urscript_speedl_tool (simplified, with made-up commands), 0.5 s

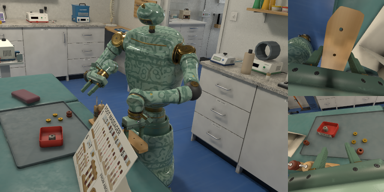R -276 576 1438, -56 57 -60, -74 -2 67, 50. L 5 673 1121, 0 100 0, -83 0 -55, 68. Base. Camera 1463, 3 37 93, 100 -8 0

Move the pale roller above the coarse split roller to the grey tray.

right: speedl(in_tool([-0.017, -0.094, -0.063, 0.10, 0.00, -0.07]), a=5)
right: rq_move(140)
left: speedl(in_tool([0.000, 0.000, 0.000, 0.00, 0.00, 0.00]), a=5)
left: rq_move(109)
set_base([0.000, 0.000, 0.000])
